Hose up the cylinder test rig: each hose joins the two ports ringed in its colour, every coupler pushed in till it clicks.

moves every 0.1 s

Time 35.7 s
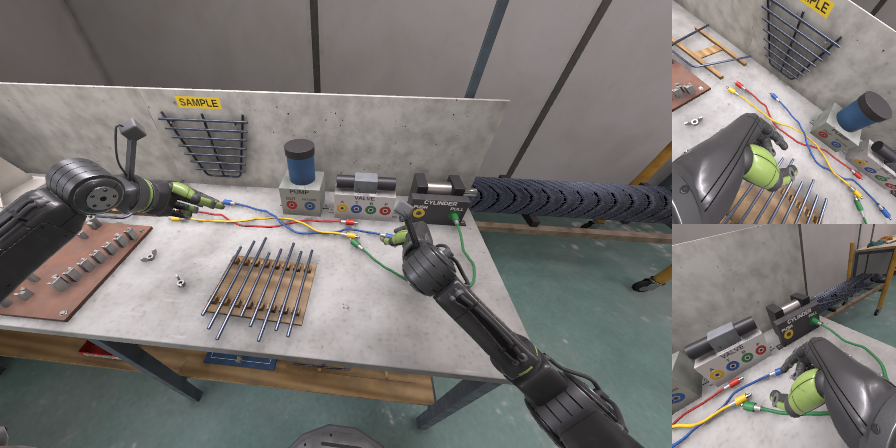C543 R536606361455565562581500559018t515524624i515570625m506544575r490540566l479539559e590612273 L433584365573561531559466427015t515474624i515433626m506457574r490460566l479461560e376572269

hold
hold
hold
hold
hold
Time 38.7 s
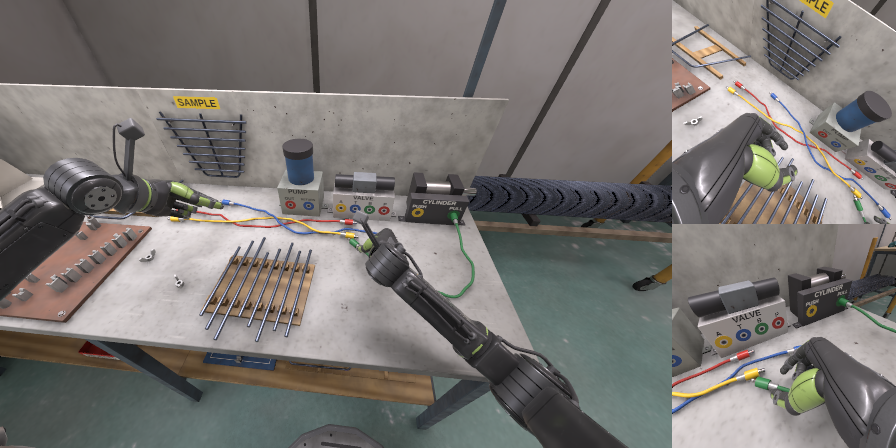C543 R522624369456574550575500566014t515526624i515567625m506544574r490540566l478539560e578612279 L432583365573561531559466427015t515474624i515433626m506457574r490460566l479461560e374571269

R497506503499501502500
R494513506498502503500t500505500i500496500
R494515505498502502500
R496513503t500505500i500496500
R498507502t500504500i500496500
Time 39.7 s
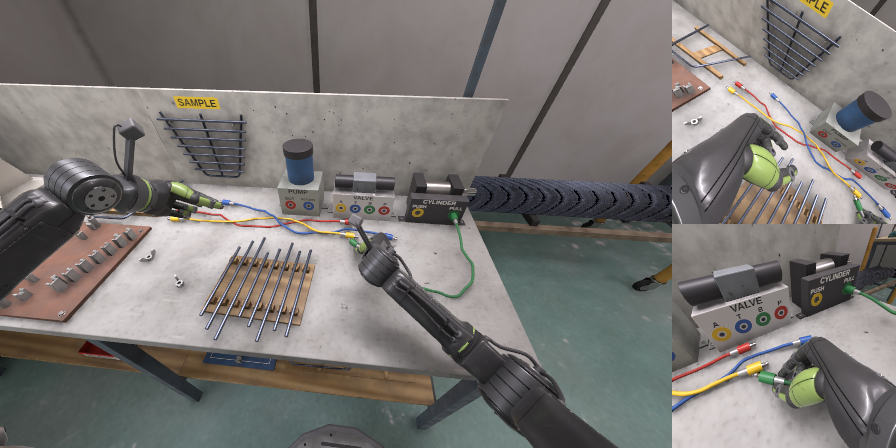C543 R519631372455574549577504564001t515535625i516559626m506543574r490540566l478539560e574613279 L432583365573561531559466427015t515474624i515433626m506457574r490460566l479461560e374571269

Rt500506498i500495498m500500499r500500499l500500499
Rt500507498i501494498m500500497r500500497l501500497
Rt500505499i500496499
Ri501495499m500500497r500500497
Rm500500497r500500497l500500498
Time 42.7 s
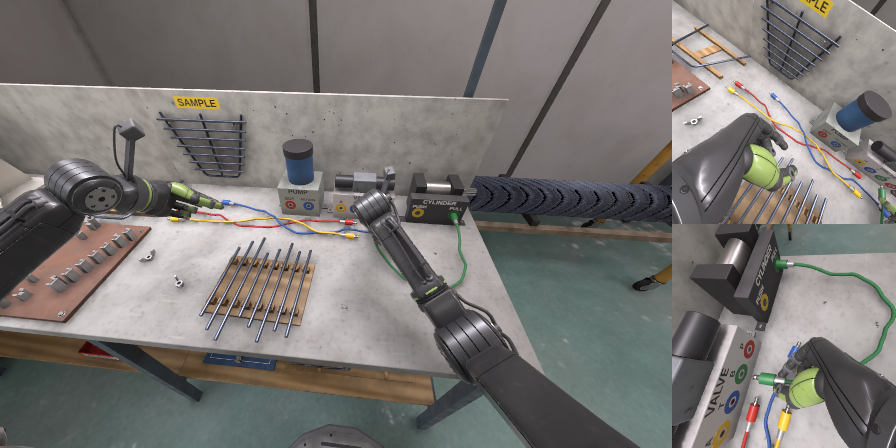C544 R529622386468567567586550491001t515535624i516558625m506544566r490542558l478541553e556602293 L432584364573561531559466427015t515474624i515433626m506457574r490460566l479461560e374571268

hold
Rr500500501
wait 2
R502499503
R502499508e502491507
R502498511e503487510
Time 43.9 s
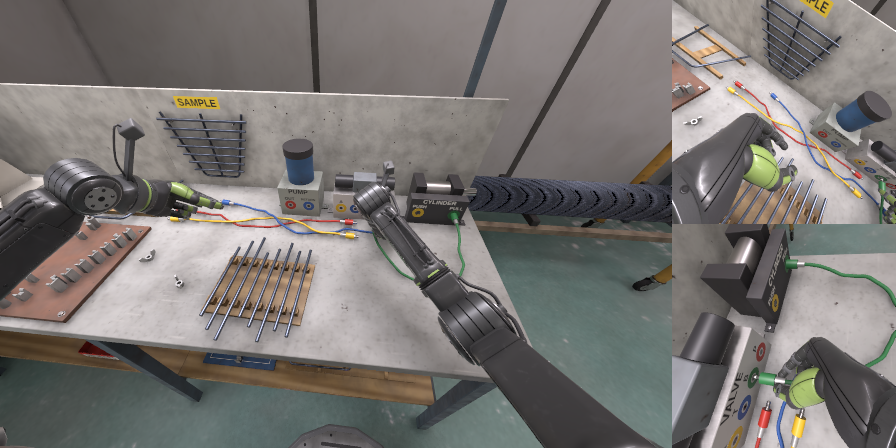C544 R529622393468567567586550491001t514536624i516558625m506544566r490542559l478541553e558596298 L432584364573561531559466427015t515474624i515433626m506457574r490460566l479461560e374571268

Rt502505498e501496502
Rt503507498i501493498r500500499
Rt503508498i501492498m500501498r500500498l500500499
Rt503509498i502491497
Rt503510497i502489496m500501498r500501498
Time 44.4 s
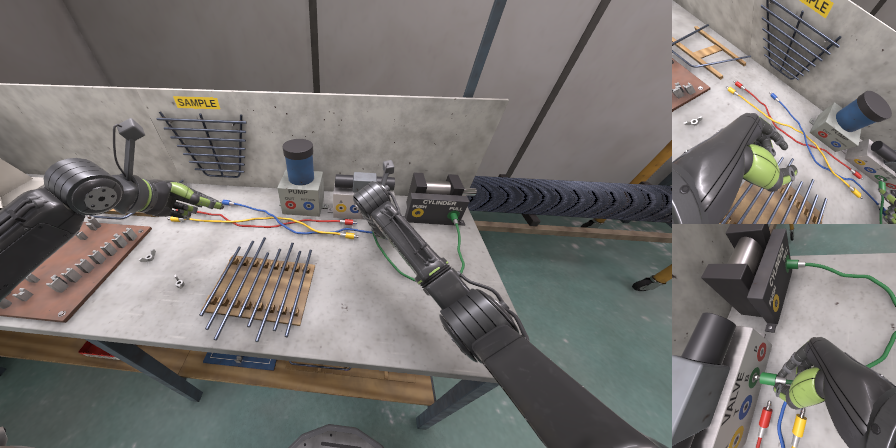C543 R529622393468567567586550492000t514536624i516558625m506545564r490542557l478541552e558595299 L432584365573561531559466427015t515474624i515433626m506457574r490460566l479461560e374571269

Rt503511496i502488495l500501499
Rm500500499
Ri502489496
Rr500500499
R501499497
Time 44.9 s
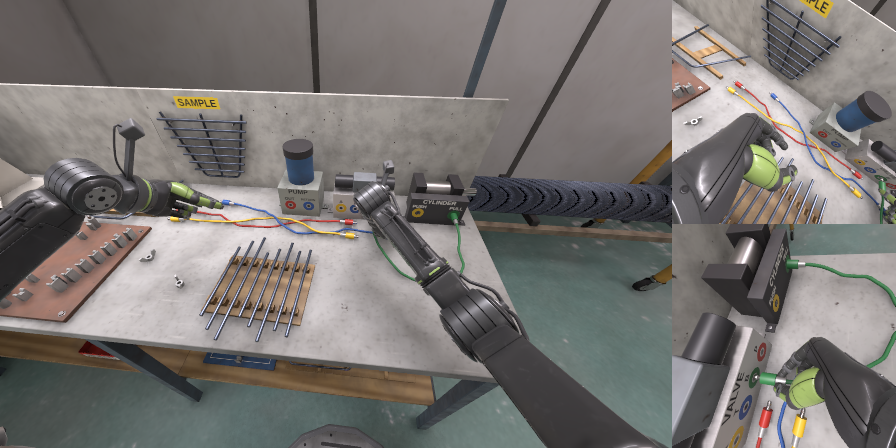C543 R529622393468567567586550492000t515536624i516558625m506545563r490543556l478542551e558595299 L432584365573561531559466427015t515474624i515433626m506457574r490460566l479461560e375571269

R501499496
R500498496t503509498i501491497
R500496497t502505499i500494498
R500497499t502504499i500496499m500500501r500500501l501499501
R501498501m500499502r500499502
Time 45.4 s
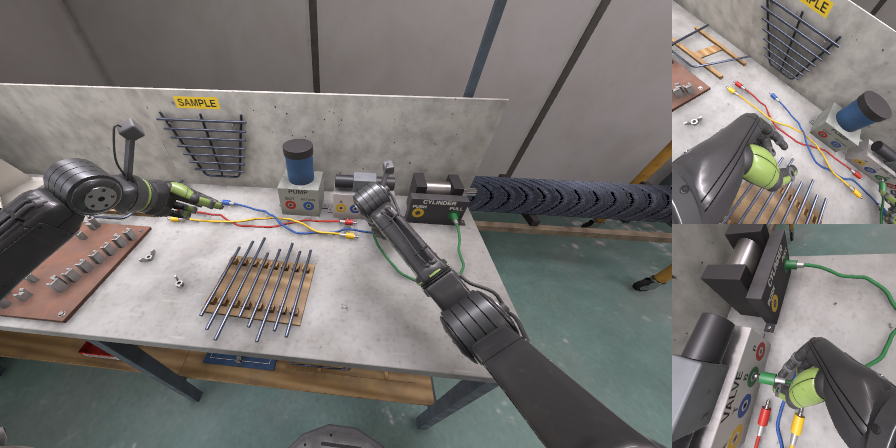C544 R529622392468567567586550491001t515536624i516559625m506545564r490543556l478542551e559596299 L432584364573561531559466427015t515474624i515433626m506457574r490460566l479461560e374571269

R501498502l501499502
R501498502
hold
Ri501494498m500500501
Rt501506499i501493498
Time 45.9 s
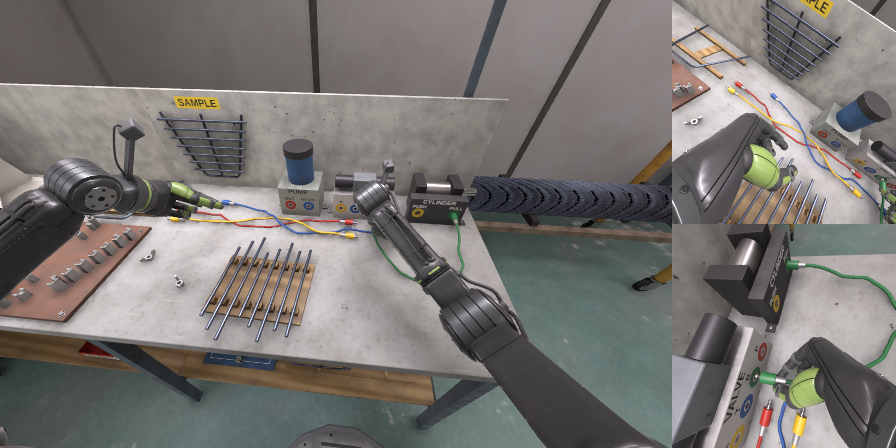C543 R529621393468567567586550492000t515536624i516559625m506544565r490542558l478541553e558595299 L432584365573561531559466427015t515474624i515433626m506457574r490460566l479461560e374571269

Rt501507498i501491497m500501499r500501499l500500499
Rt502509498i502490497m500501498
Rt503510497i502489496r500501498
Rt503511496i502488496l500501499
Rm500500499
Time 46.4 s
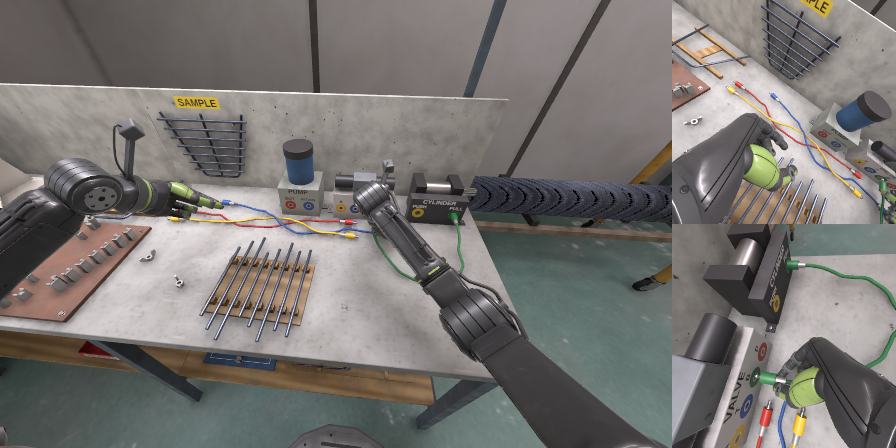C543 R529621393468567567586550492000t515536624i516558625m506545564r490543556l478542551e558595299 L432584365573561531559466427015t515474624i515433626m506457574r490460566l479461560e374571269

R501499499t502511496
R501499497
R501500495
R500502496t501507498i501492497
R498503498t501503499i501495498
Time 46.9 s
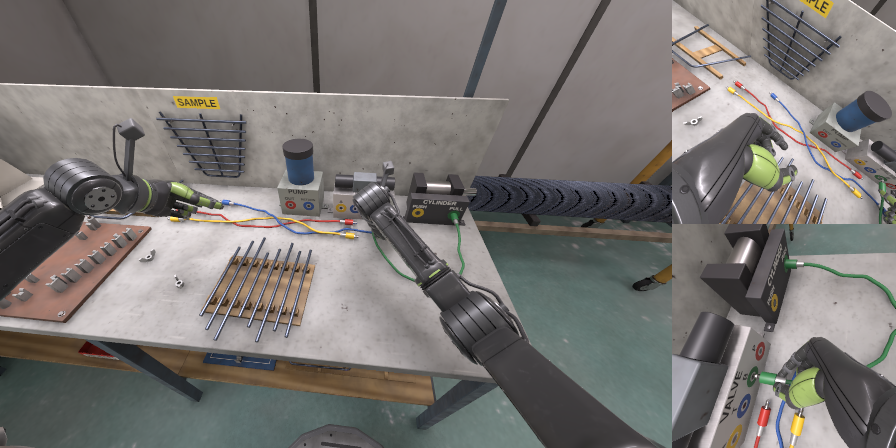C544 R529622392468567567586550491000t516536624i516558625m506545563r490543556l478542551e558596298 L432584364573561531559466427015t515474624i515433626m506457574r490460566l479461560e374571268

Rm500500502r500499501l501499501
R500500500t501504499i501495499r500499502
R501499502l501499502
R501498502
hold
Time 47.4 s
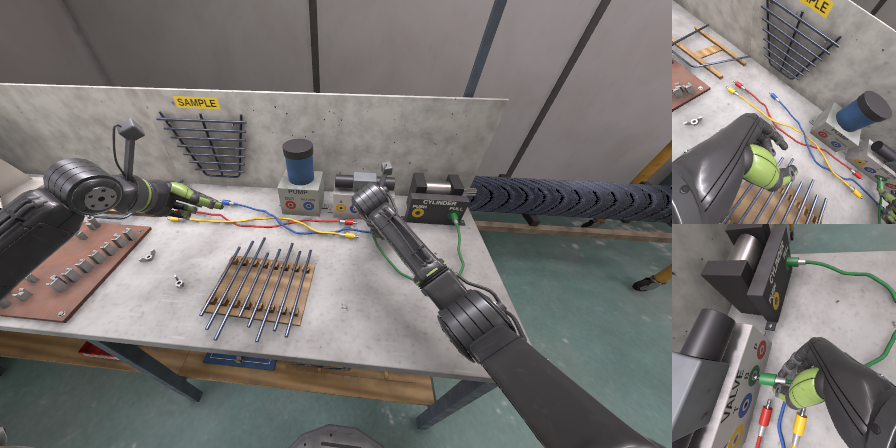C544 R528623393468567567586550491001t515535624i516559625m506545565r490542558l479541553e557595299 L432584364573561531559466427015t515474624i515433626m506457574r490460566l479461560e374571268

hold
R501499499m500499501
hold
hold
hold
R501499497
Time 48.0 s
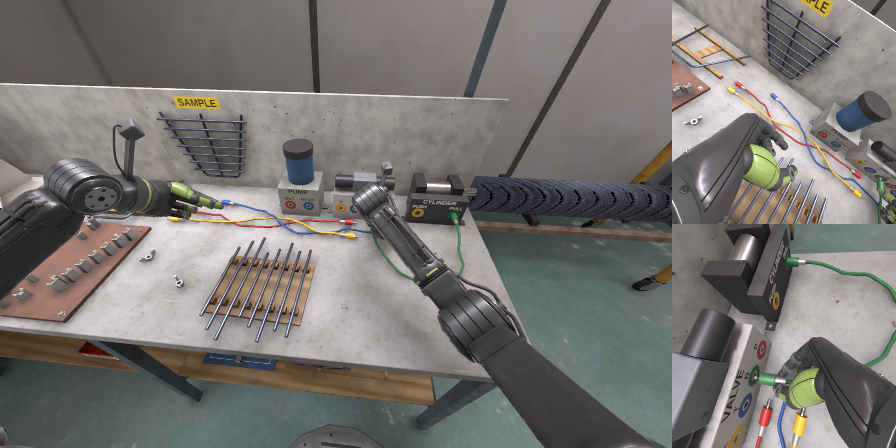C544 R528623393468567567586550492001t515535624i516559625m506544566r490542558l479541553e557595299 L432584364573561531559466427015t515474624i515433626m506457574r490460566l479461560e374571269

R501498495
R502499496
R503499498
R503499500
R502499501
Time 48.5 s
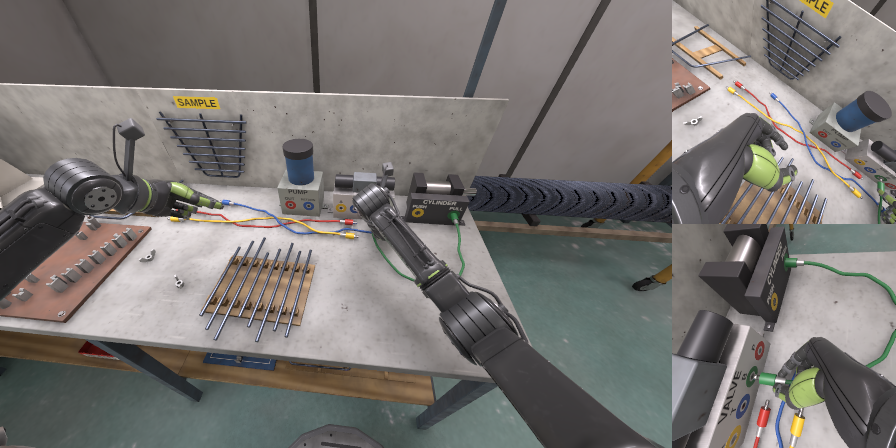C544 R529623392468567567586550492001t515535624i516558625m506544566r490542558l479541553e558596298 L432584364573561531559466427015t515474624i515433626m506457574r490460566l479461560e374571269

R501499501
R501498501
hold
hold
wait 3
R501499500
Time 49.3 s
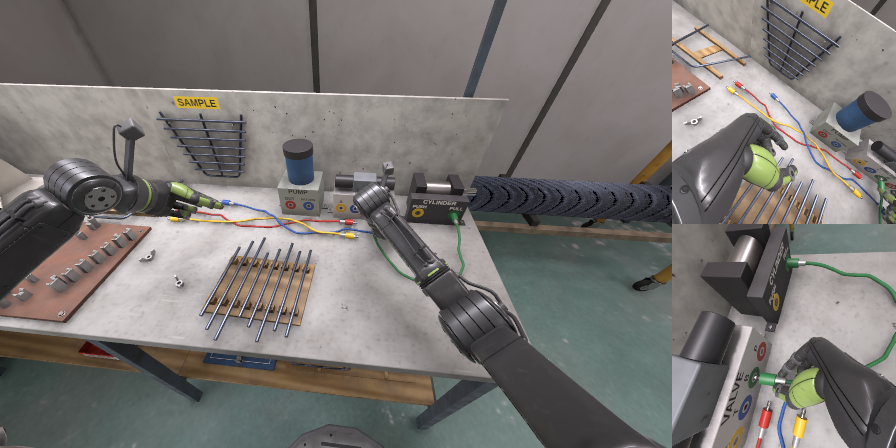C544 R529623393468567567586550492001t515535624i516558625m506544566r490542558l479541553e558595299 L432584364573561531559466427015t515474624i515433626m506457574r490460566l479461560e374571268

hold
hold
hold
hold
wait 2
R499498500e500495503
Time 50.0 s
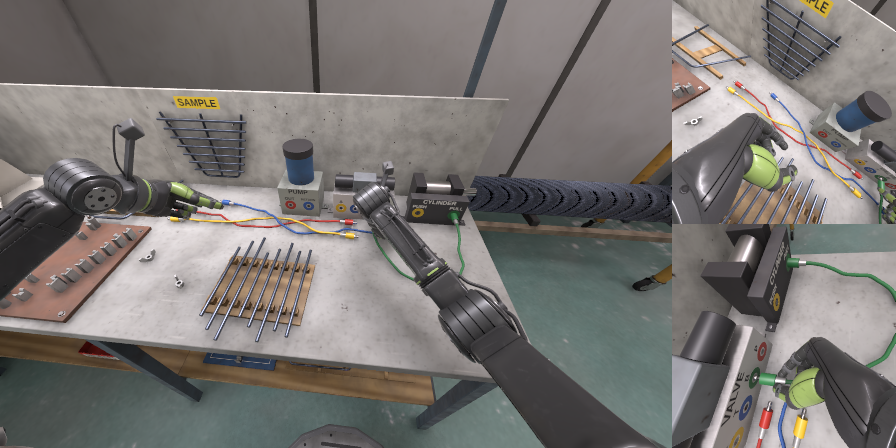C544 R529623393468567567586550491001t515535624i516558625m506544566r490542558l479541553e558595299 L432584364573561531559466427015t515474624i515433626m506457574r490460566l479461560e374571268

R498497500e501493504
R498496500e501493504
R499497501t502506499i501493498e501494504
R500497502t501504499i500495498
R500498503t501505499i501493498
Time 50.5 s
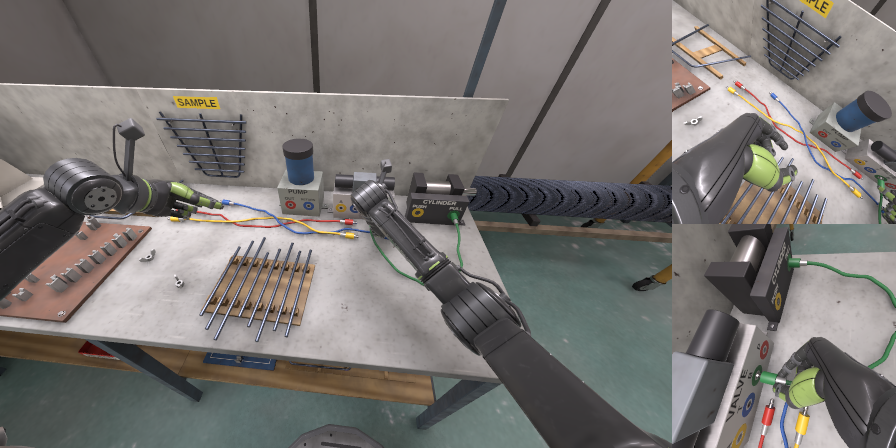C543 R528622394468567567586550491001t515536624i516559625m506544566r490542558l479541553e559592301 L432583365573561531559466427015t515474624i515433626m506457574r490460566l479461560e374571269

R500498503500501501500t501507498i501492497m500501499r500500499l500500499
R500498503t502508498i502491497m500501498r500501498l500501499e498493504
R500498503500501500500t503509497i502489496l500501498e499492504
Rt503510497i502488496
Rt503511497m500500499
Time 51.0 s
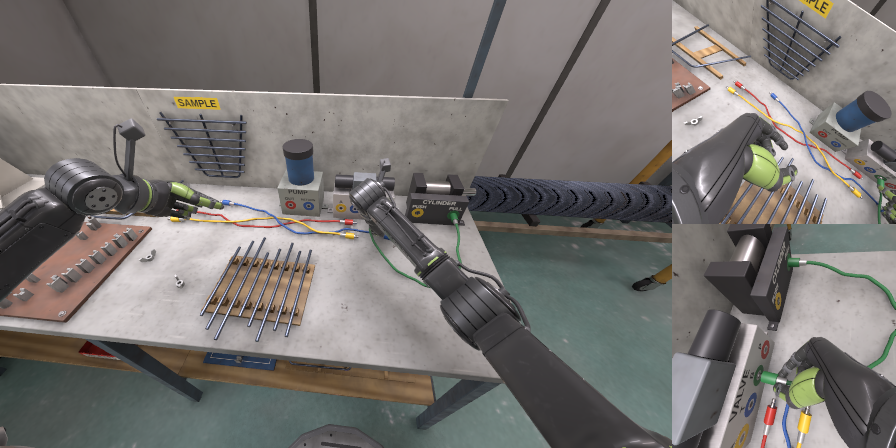C543 R528622395469568567586550489000t515536624i516558625m507545564r490543556l478542551e558590302 L432584365573561531559466427015t515474624i515433626m506457574r490460566l479461560e374571269

hold
Ri502487496
Rt503511496
hold
hold
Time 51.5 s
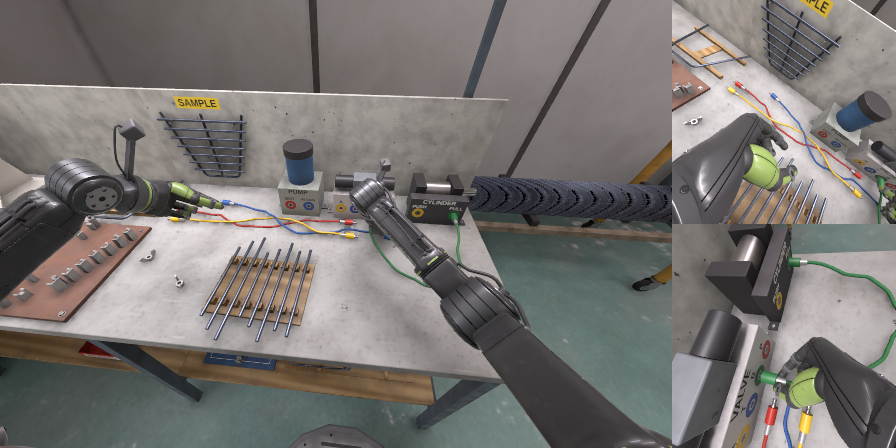C543 R528622395469568567586550490000t515536624i516558625m507545563r490543556l478542551e558590302 L432584365573561531559466427015t515474624i515433626m506457574r490460566l479461560e375571269

R501498500
Rt503517494i504481492
R500498501500501500500t503522491i505476489
R500498502t503523491i504475488e498493504
R498496506499503501500e492486508
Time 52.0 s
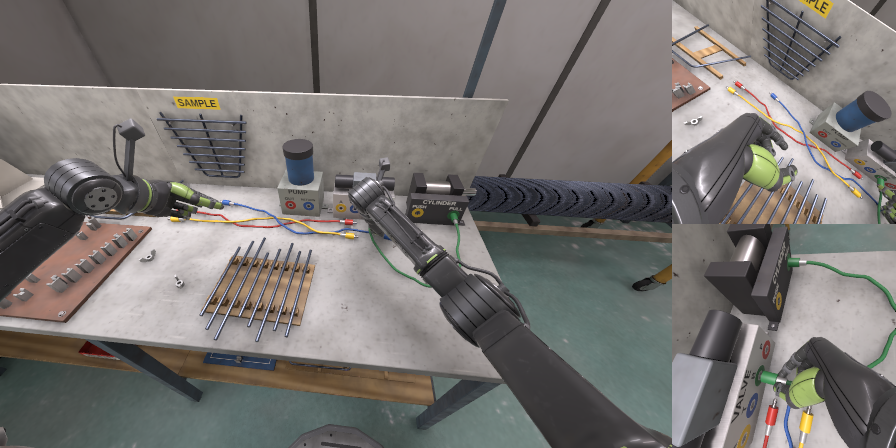C543 R528622396470568567586550488000t515537624i516558625m507545563r490543556l478542551e558589303 L432584365573561531559466427015t515474624i515433626m506457574r490460566l479461560e374571269

R498495508497506501500e485480510
R497494510e485480510
R497494512500502500500e487481508
R496494514t504523490i504475489e488483507
R497494516e489484506
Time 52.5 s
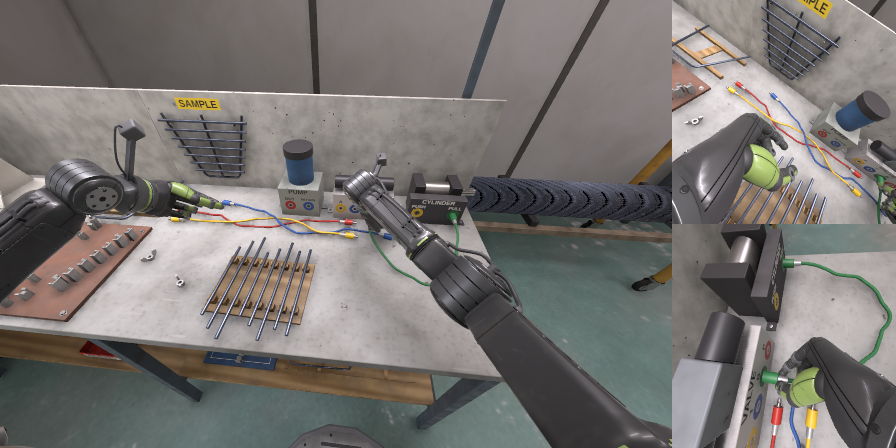C543 R527622399475572565585549479000t513541623i515561626m507545563r490543556l478542551e553582307 L432583365573561531559466427015t515474624i515433626m506457574r490460566l479461560e374571270

R497495514
R497493511
hold
hold
R499496507
R501497503e509502499
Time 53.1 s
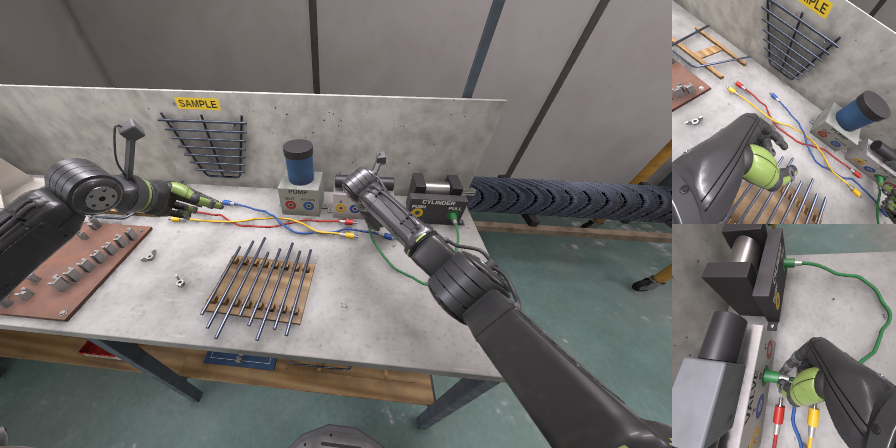C543 R527621399475572565585549479000t513544622i515564626m507545563r490543556l478542551e552580308 L432583365573561531559466427015t515474624i515433626m506457574r490460566l479461560e374571270

R502498499504496500500e516507498
R503500496505494500500
R504500496505493500500
R505500496504493500500
hold
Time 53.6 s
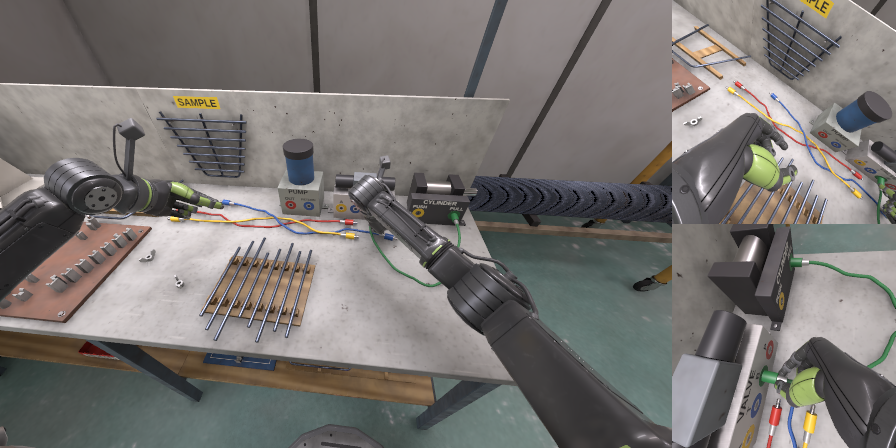C544 R528622396469568567586550490000t515540623i516560626m507545563r490543556l478542551e561585304 L432584364573561531559466427015t515474624i515433626m506457574r490460566l479461560e374571268

Rt502522490i504475489
Rt501520491i503479492r500500499
Rt501522490i503477491
Rt501518492i503482493 L501499499
R502499499t500506498i500494498r500500501 L499502504502504501500
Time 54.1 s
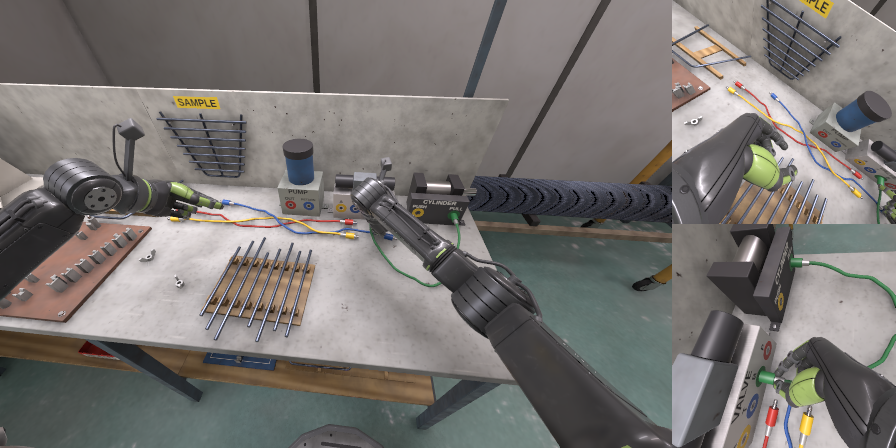C543 R528621396468567567586550491000t516543622i521556625m507545563r490543556l478542551e562586304 L432584365573561531559466427015t515474624i515433626m506457574r490460566l479461560e374571269

Rt499498500i495503500 L498506511503508502500
Rt500492502i498508501 L496511517504512503500
R499500500501499500500t500491501i499510501 L494513520506515503500
R500491491502495499500t499485501i498510500m500499505r500498503l500498504 L494514520506516503500
R502480480503491499500t499487501i498506500m500498507r500498504l500499503 L495512519506516504500
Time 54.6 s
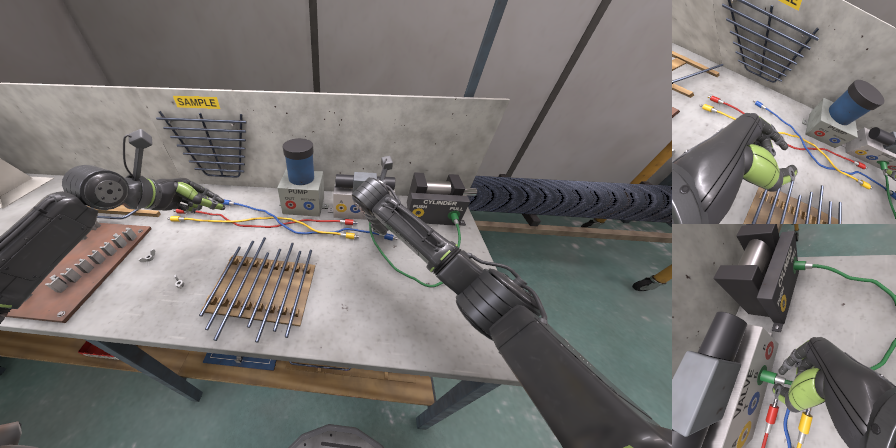C544 R528619394466566567587549496009t515531623i517567626m507544565r490542558l478541553e565587303 L429590374576562517540476412015t515474624i515433626m506457574r490460566l479461560e378577272

R510470471504487499500t499492501i498502500m500498508r500497505l500498506 L495511519507516504500
R519465466504485498500m500500506r500499506 L495513520507516504500
R530469467504485497500l500500503e553500481 L495513521506516504500
R538475470504486498500t500501500l501500502e555497477 L495513521506516505500
R544479473504487499500m500500502r500500502e554496472 L495513521507516505500
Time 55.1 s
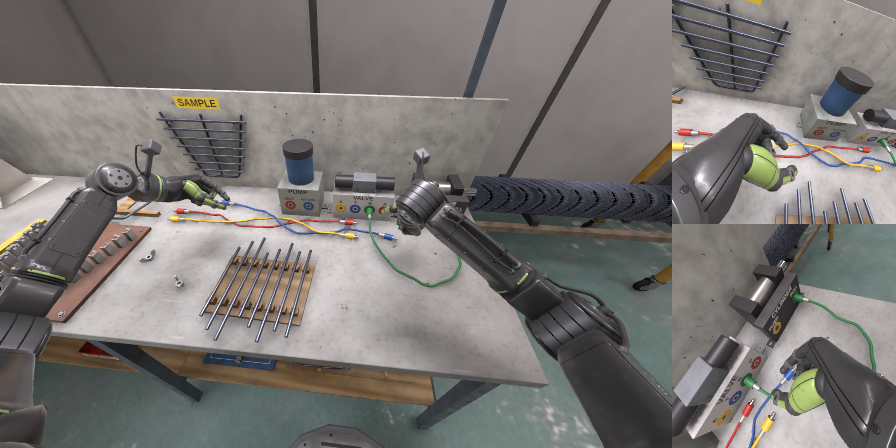C544 R541604377452563561587545522014t515526624i515567626m507543573r490540565l479540558e590589294 L426598385575567502513489401015t515474624i515433626m506457574r490460566l479461560e387583285

R547481474503489499500e551494468 L495513520507516504500
R549481474503490498500l500500501e548490466 L494512520506516504500
R549481474503490498500e546488462 L494512519506515504500
R548481474503490499500e543485459 L496510515505512503500
R549481474503490499500e541481455 L497507510504509503500
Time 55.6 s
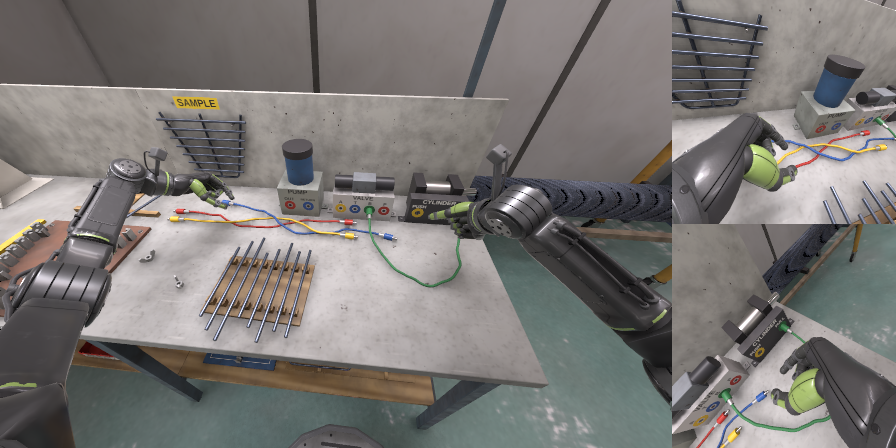C544 R566595363443561554582540541014t515526624i515567626m507543574r490540566l479539559e615583274 L422605395570571490487499401015t515474624i515433626m506457574r490460566l479461560e400579302

R549482474503491499500e537478452 L499503504
R549481474503491499500 L500500500501501501500
R548481474503491498500
R545482476503491498500
R538485480503492499500
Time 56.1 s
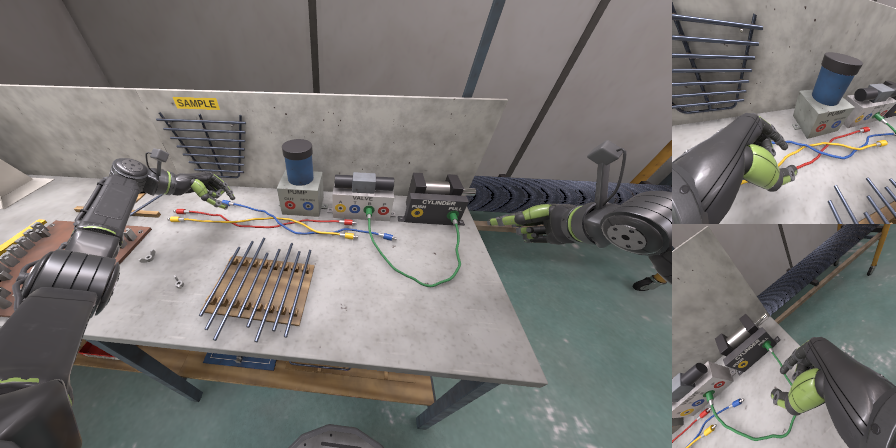C543 R590586350436561547575535556014t515526624i515567626m507543574r490540566l479539559e632569248 L422606396569572489484500401015t515474624i515433626m506457574r490460566l479461560e403576306

R529488485502494499500
R516493492
R505497497
hold
hold
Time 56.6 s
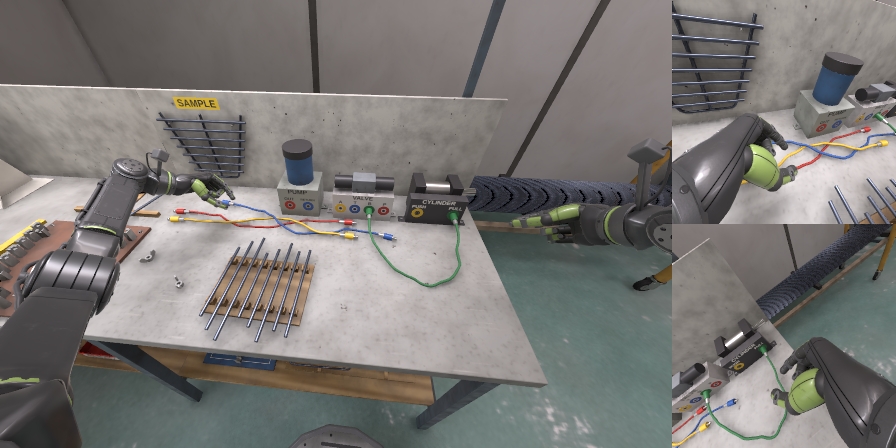C544 R595583347435561545573534559014t515526624i515567626m507543574r490540566l479539559e634562240 L422606396569572489484500401015t515474624i515433626m506457574r490460566l479461560e403576306

hold
hold
R499500498
L499498498
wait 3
B500497500
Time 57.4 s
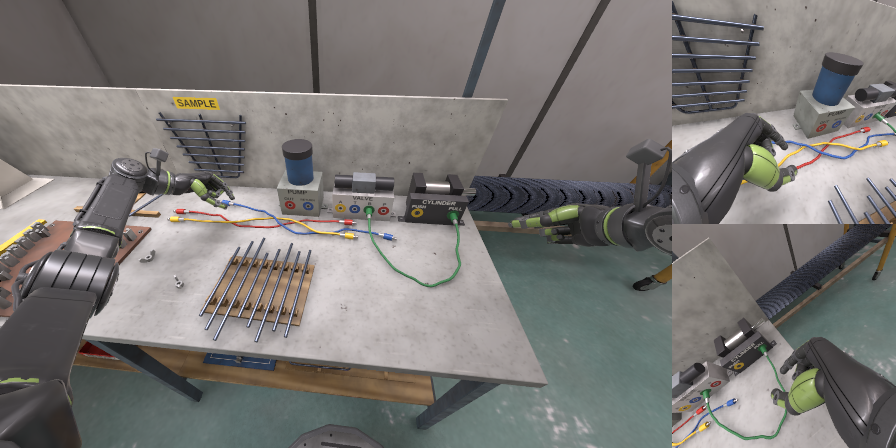C544 R595584347435561545573534559014t515526624i515567626m507543574r490540566l479539559e634562240 L422605396569572489484500401015t515474624i515433626m506457574r490460566l479461560e403576305

B500489500
B500478500
B500466499
R506501498 B500456499
B499448499
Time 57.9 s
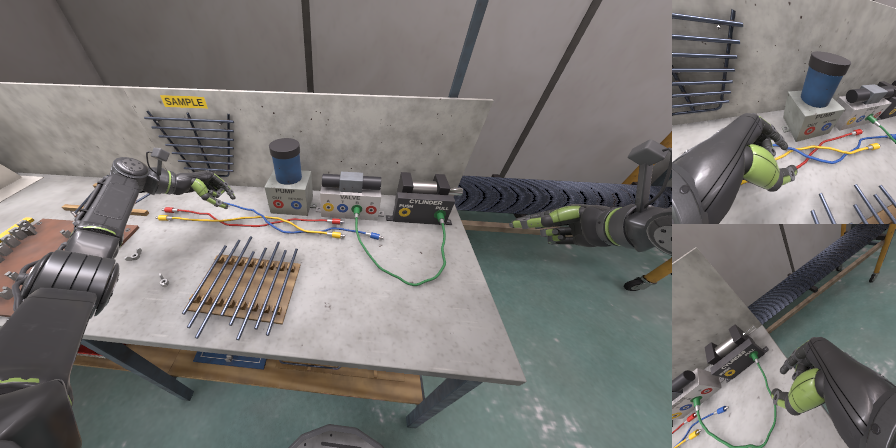C544 R596584347435561545573534559014t515526624i515567626m507543574r490540566l479539559e636562239 L423606396569572489484500401015t515474624i515433626m506457574r490460566l479461560e404576305

B499443499
B500440499
B500440499
B500442499
L501499499 B500448499
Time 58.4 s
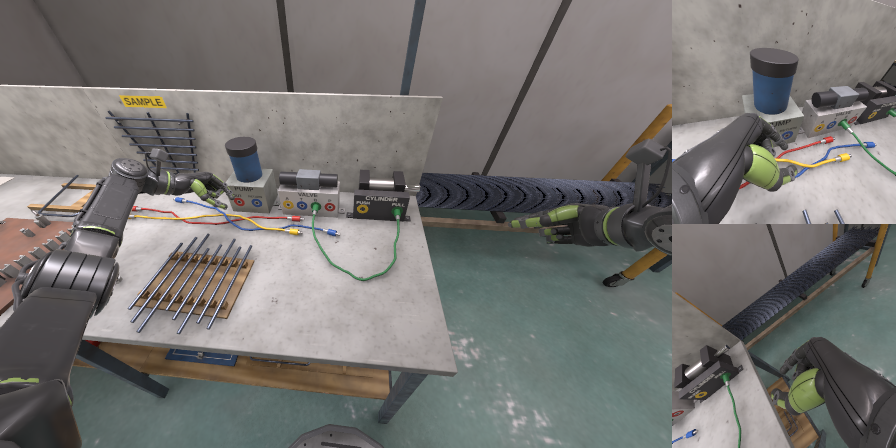C544 R595584347434560545573534559014t515526624i515567626m507543574r490540566l479539559e633562240 L422605396569572489484500401015t515474624i515433626m506457574r490460566l479461560e402576305

B500456499
B499464499
B499475500
B500486500
hold
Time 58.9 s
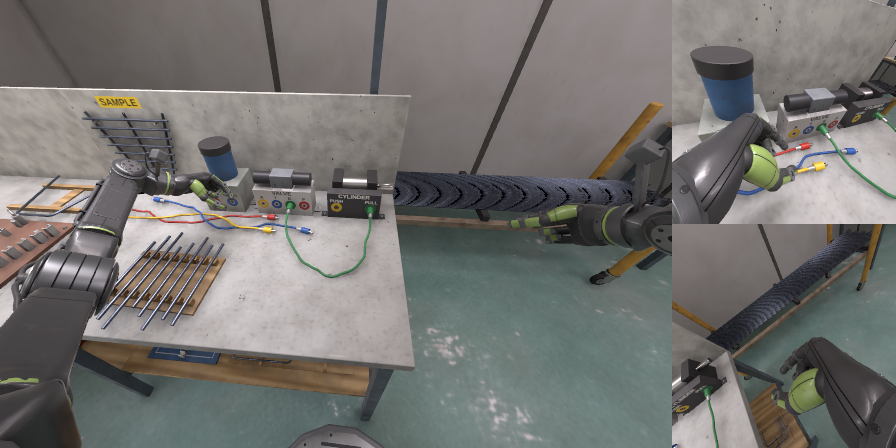C543 R594584347434560545573535559014t515526624i515567626m507543574r490540566l479539559e632562240 L421605396568572489484500401015t515474624i515433626m506457574r490460566l479461560e401576306

hold
hold
hold
hold
hold
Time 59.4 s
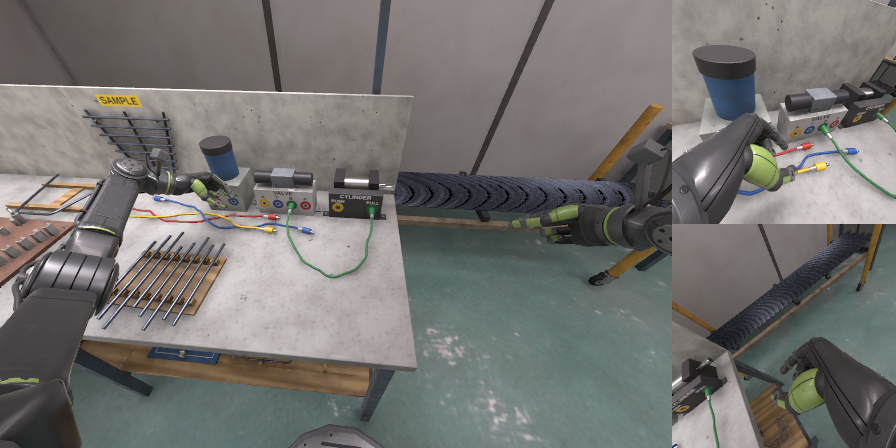C544 R595584347435561545573534559014t515526624i515567626m507543574r490540566l479539559e634562240 L422606396569572489484500401015t515474624i515433626m506457574r490460566l479461560e403576305

hold
hold
hold
L510509498501501502500
L521520497501501505500
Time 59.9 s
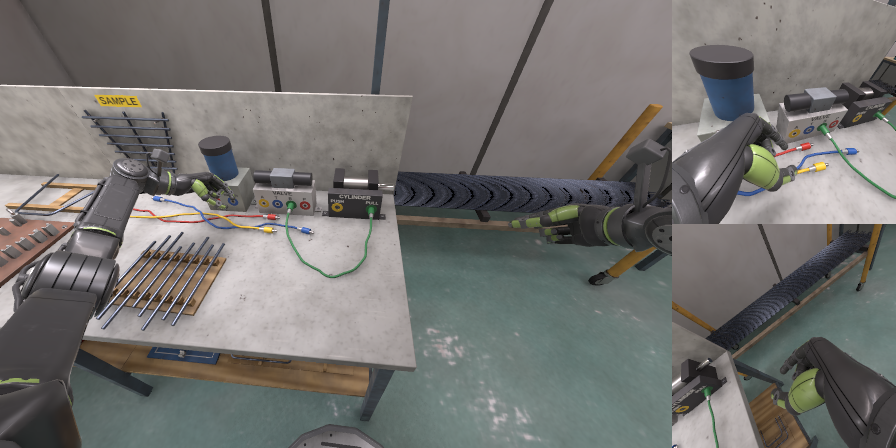C544 R595584347435561545573534559014t515526624i515567626m507543574r490540566l479539559e634562240 L423607396568573489484500401015t515474624i515433626m506457574r490460566l479461560e403577305

L530531496501502507500
L534534496501502507500
L531530496501502506500
L523523497501501505500
L512511498501501503500
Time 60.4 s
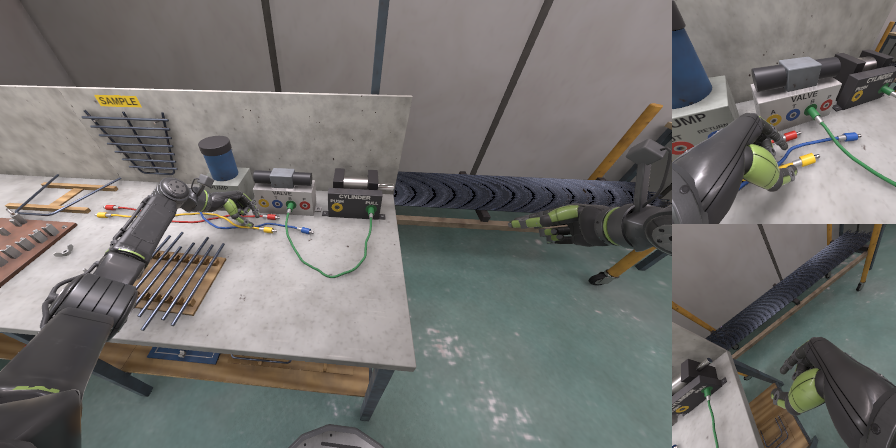C544 R595584347435561545573534559014t515526624i515567626m507543574r490540566l479539559e634562240 L438623395558580488481500402015t515474624i515433626m506457574r490460566l479461560e406588302

L504503498
hold
hold
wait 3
L499499500
hold
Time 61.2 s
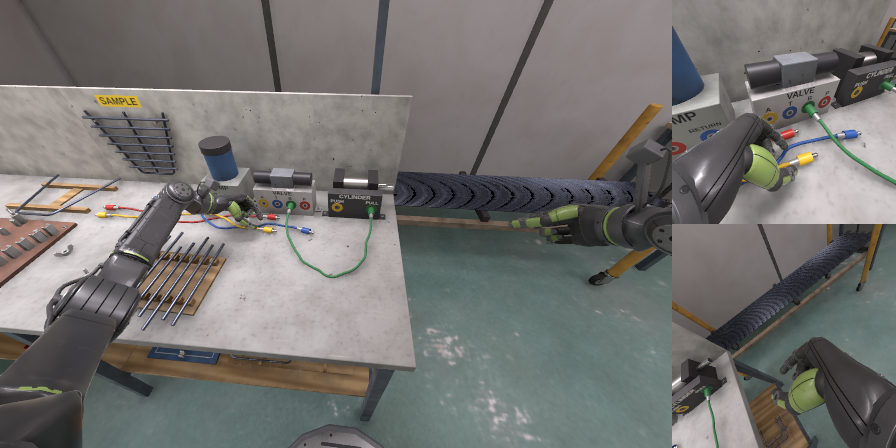C544 R595584347435561545573534559014t515526624i515567626m507543574r490540566l479539559e634562240 L439624395558581488480500402015t515474624i515433626m506457574r490460566l479461560e406588302

hold
hold
L503506497499498500500t500497499i500503499
L506514496497497500500t501493498i501508498m500500498r500500498l500500498
L506517496t500498500i500503500m500499500r499500500l500500499
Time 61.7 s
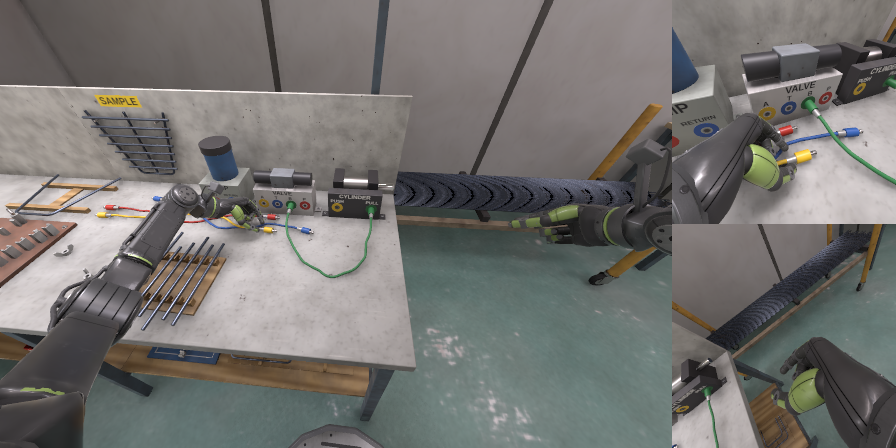C543 R595584347435561545573534559014t515526624i515567626m507543574r490540566l479539559e634562240 L441628394558581488483497402008t515470623i516437624m506457573r490460565l479461559e407590301

L504514498t500495499i500505499m500500498r500500499l500499499
L502508499t499500501i499501501m500500501r500500501l500500501
L501503499t500498501i500502501r500500501
L501502498499500501500t500499501
L502503498t500497501i500503501
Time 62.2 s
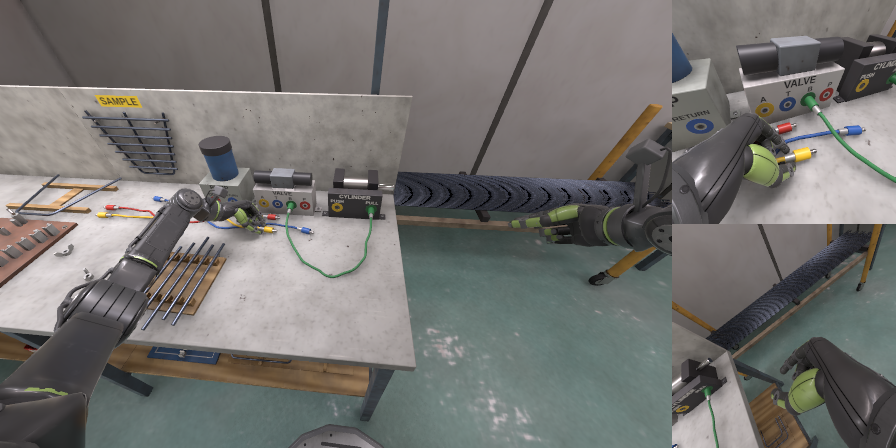C543 R595584347435561545573534559014t515526624i515567626m507543574r490540566l479539559e634562240 L442631395558581488484497401005t515468624i516440625m506457574r490460566l479461559e408591301

Lt500496500i500504500
Lt500495500i500505500
Li501506500
Lt500496499i501504499
Lt500491497i501508497m500500498r500500498l500500498
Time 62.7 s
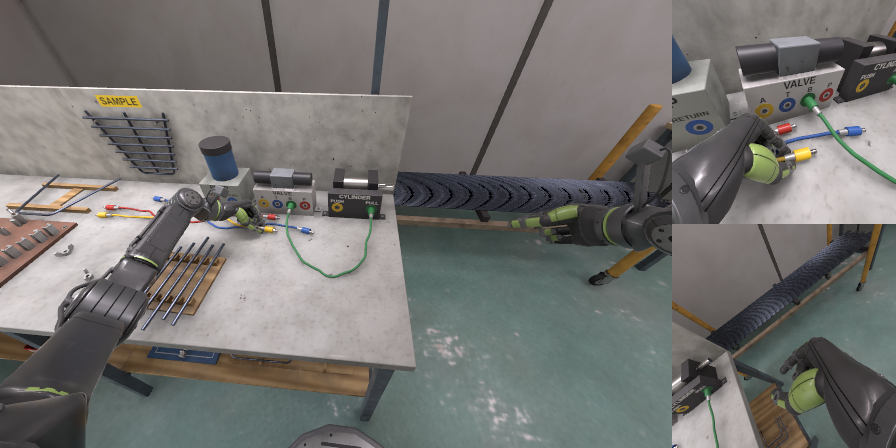C543 R595584347435561545573534559014t515526624i515567626m507543574r490540566l479539559e634562240 L442631395558581488484497401002t515467625i516443626m506457574r490460566l479461559e408591302

Lt501486495i502512494m500500497r500500497l501500497
Lt501486495m500500497
Lt501486496i502514495m500500497r500500497l501499497
L500501497m500500497r500500497
L502492498498499498500m500500497l500500498
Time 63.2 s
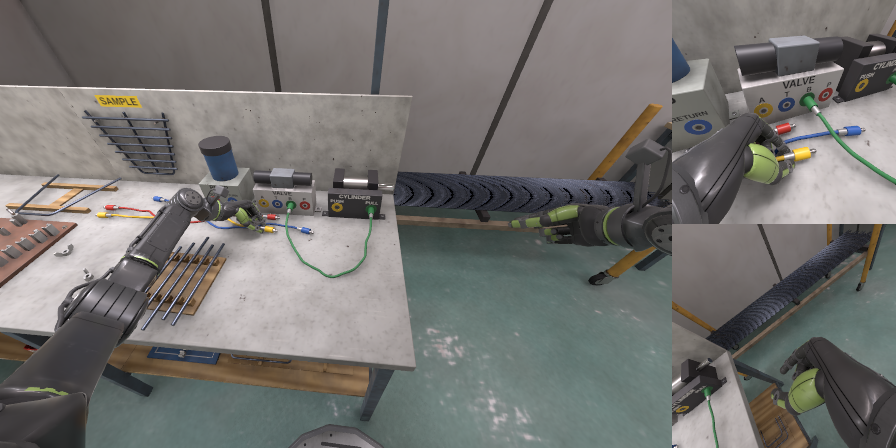C543 R595584347435561545573534559014t515526624i515567626m507543574r490540566l479539559e634562240 L442631395558581488484497401000t515465624i516444626m506456569r490460561l479460555e408591301

L505479498498496495500m500500497r500500497l500500498
L509462500498493493500t501488497i502512496m500500497l500500498
L513454500496492491500t501492498i501508498m500500497r500499497l500499498
L523455500496491490500t501494498i501507498e494492501
L533462499496490491500t501492498i501509497m500499498l500499499
